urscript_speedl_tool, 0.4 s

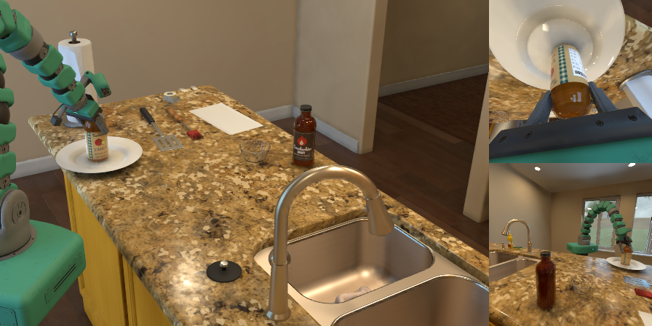R -460 770 1812, 25 85 47, -87 -1 49, 66. Camera 883, 0 44 90, 100 -1 0

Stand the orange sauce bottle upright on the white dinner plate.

speedl(in_tool([0.003, 0.000, 0.004, 0.00, 0.00, 0.00]), a=5)
rq_move(10)
